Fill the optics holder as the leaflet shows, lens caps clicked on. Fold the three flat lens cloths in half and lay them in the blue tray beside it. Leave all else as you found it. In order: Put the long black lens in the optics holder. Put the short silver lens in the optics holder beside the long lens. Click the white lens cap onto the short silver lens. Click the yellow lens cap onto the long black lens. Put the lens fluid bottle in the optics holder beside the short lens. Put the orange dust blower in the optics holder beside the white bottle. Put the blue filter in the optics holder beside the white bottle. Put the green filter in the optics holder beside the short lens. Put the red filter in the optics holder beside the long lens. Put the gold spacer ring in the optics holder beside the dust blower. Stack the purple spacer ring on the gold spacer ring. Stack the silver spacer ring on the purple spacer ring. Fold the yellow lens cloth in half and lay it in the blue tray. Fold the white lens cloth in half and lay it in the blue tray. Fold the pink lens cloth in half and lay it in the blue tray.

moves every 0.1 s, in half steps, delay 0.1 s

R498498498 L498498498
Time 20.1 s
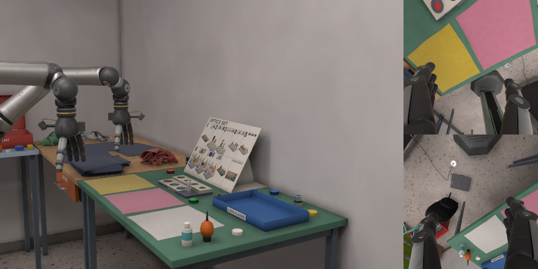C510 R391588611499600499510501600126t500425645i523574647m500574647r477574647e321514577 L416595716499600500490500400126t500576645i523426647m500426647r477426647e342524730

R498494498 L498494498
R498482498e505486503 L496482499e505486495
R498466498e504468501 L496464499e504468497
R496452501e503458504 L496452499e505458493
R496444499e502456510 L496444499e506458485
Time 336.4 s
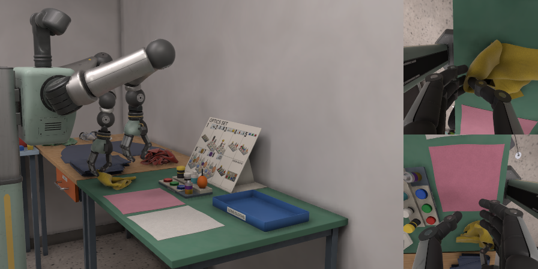C510 R434601694500600500414500448033t500474645i523524647m500525647r477524647e463502632 L386630734485599491586517549000t500504641i523486647m500487648r477486646e383513797

hold
hold
hold
L498504500t500514504m500499498
L498510500t500521504i500497500m500494497r500496500
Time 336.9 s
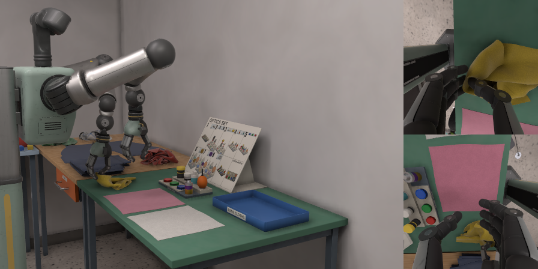C510 R434601694500600500414500448033t500474645i523524647m500525647r477524647e463501632 L386632734485598491585518549000t500505642i523486647m500487648r477486646e383514797

L498512498t500526503i500493500m500490497r500493500
L498508498t500517501i500490500m500488500r500490500
L498504500t500507500m500492501
Lt500501500
L498498498t500499500
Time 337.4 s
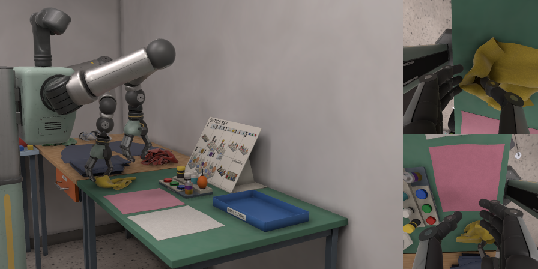C510 R434601694500600500414500448033t500474645i523524647m500525647r477524647e463501632 L386634734485598491585518549034t500527645i523476647m500476646r477476646e384516797

L498492498
L498478500
L497462505
L496448511502500498500
L497434519503500495500
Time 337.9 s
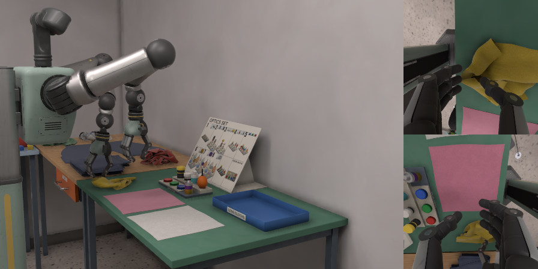C510 R434602694500600500414500448033t500474645i523524647m500525647r477524647e463501632 L385627735486599491586517549034t500527645i523475647m500475646r477475647e380510798

L500424535503500495500e438434519
L505422550505500493500
L511428565505500491500
L516438572506500489500
L518452572507500491500
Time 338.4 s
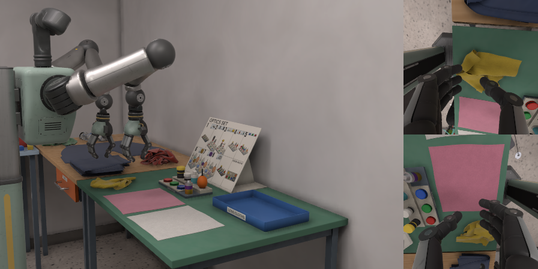C510 R434601694500600500414500448033t500474645i523524647m500525647r477524647e463502632 L388608750494600496586508550034t500527645i523475647m500475646r477475647e359495806

L521466565505500493500
L517480550505500493500e458516526
L510490535507500493500e475520521
L503496518e490510510
L501498504502500498500e498502502
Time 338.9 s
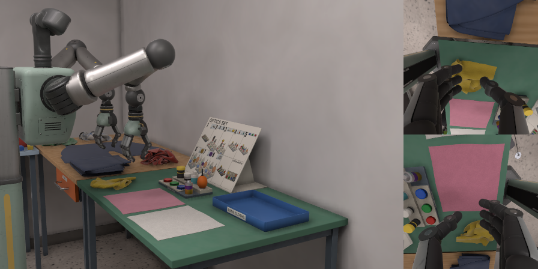C510 R434601695500600500414500448033t500474645i523524647m500525647r477524647e463502632 L392603763500600500587500550034t500527645i523475647m500475646r477475647e347497811

hold
hold
hold
hold
R494500511500492500500t500503500i500497500m500496500r500497500 L493498507500496500500
R492502522500484500500t500506498i500497499m500496499r500497499 L489498518500490500500
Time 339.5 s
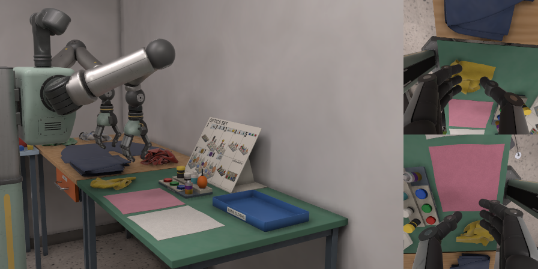C510 R434602695500600500415500448033t500474645i523524647m500525647r477524647e463502634 L392603763500600500587500550034t500527645i523475647m500475646r477475647e347497812

R489502530500480500500t500502500i500498500m500498500r500499500 L486498527500486500500
R486504537500478500500t500503499i500498499m500498499r500498499 L485498531500484500500
R486506539500476500500t500509498i500495499m500495499r500495499 L485498533500482500500
R487508543500472500500t500501500i500499500m500499500r500500501 L484496535500482500500
R485508545502470500500t500498501r500501501 L482496538502480500500
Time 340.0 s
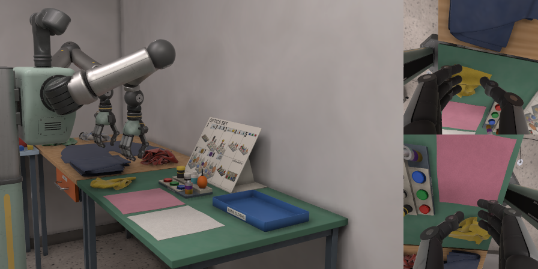C510 R431603704500600499427499431021t500481644i523519646m500519646r477520646e462502646 L389603771500600499579500562034t500527645i523475647m500475646r477475647e336500815

R484510549502468500500i500502501 L480498538502478500500e457510511
R485512553500466500500 L480496540500478500500e457512509
R485514555500466500500 L480496540500478500500e457516509
R484518558502464500500 L482498540500478500500e463516506
R484518558502462500500 L482498536500480500500
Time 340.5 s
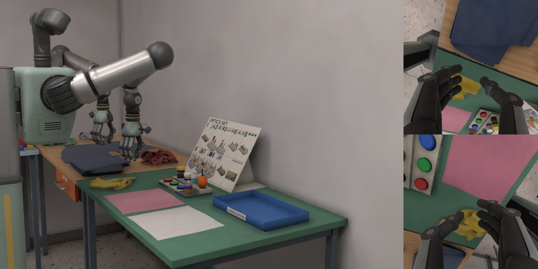C510 R427607719500600499452499412025t500478645i523521647m500520646r477521647e459504662 L384602782500600500564500577034t500527645i523475647m500475646r477475647e324504818

R486518559500462500500e476504563 L485496531502482500500
R488520561500462500500 L487496529502484500500
R489522565500462500500 L488496524500486500500
R489524565498462498500 L489496518500488502500
R488526563498462498500 L493498509
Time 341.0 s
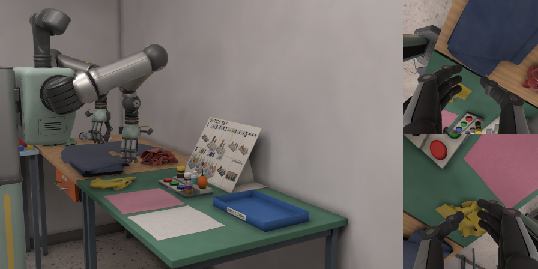C510 R423613737499600498487498401025t500478645i523521647m500520646r477521647e451506680 L380602791500600499552500586034t500527645i523475647m500475646r477475647e316509819

R490526561498464500500
R489530555498466500500
R488532549498468498500
R489534544498472498500
R489536541498474500500
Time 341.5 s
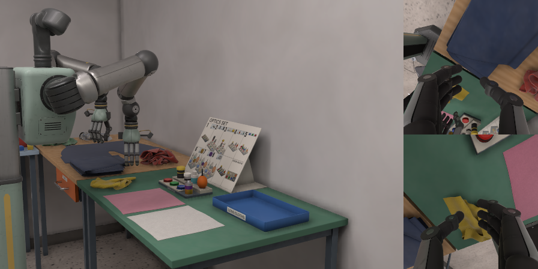C510 R420621753501600495519495402025t500478645i523521647m500520646r477521647e441512696 L380602792500600500550500586034t500527645i523475647m500475646r477475647e316509819

R489542532498478498500
R490546526500482498500e477548534
R487548520500484498500e485562529
R491544516500488498500e484558525
R493526509e490534514
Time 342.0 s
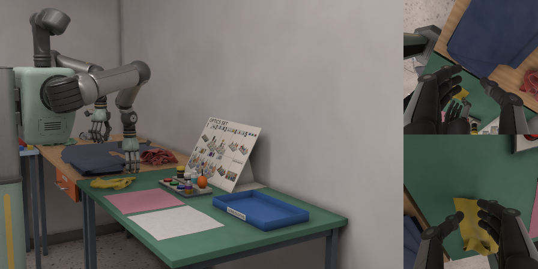C510 R417634761503600493537492407025t500478645i523521647m500520646r477521647e434524705 L380602792500600500550500586034t500527645i523475647m500475646r477475647e316508819

R498506500500498500500e497514505
R499498496
hold
hold
hold
